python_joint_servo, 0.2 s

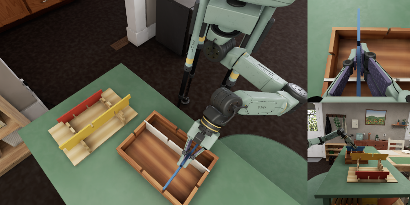R joints -70 85 68 122 108 75 -36, 772 36 973, 66 -19 -72, -27 -96 1, 5. Torso joints 619. Camera 986 11 1620, -50 -22 -84, -42 91 1
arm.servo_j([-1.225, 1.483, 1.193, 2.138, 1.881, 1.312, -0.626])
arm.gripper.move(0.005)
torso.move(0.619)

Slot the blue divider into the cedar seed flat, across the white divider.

arm.servo_j([-1.234, 1.461, 1.221, 2.151, 1.911, 1.297, -0.628])
arm.gripper.move(0.000)
